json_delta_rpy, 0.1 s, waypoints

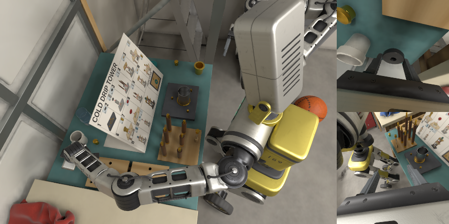R 230 -263 258, -14 78 -61, 99 17 -1, 76. L 642 456 58, 47 18 -87, -36 93 0, 57. Base. Camera 112 405 971, 28 -36 -89, -85 -53 -5

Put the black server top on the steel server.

{"right": {"position": {"x": -0.1, "y": 0.2, "z": -0.1}, "rotation": {"roll": 0.3, "pitch": -0.4, "yaw": 0.1}}, "left": {"position": {"x": -34.3, "y": -16.7, "z": 33.0}, "rotation": {"roll": -0.2, "pitch": 0.8, "yaw": 0.3}, "grip": 0.43}, "base": {"forward": -0.7, "left": 0.0, "turn_left": 0.0}}
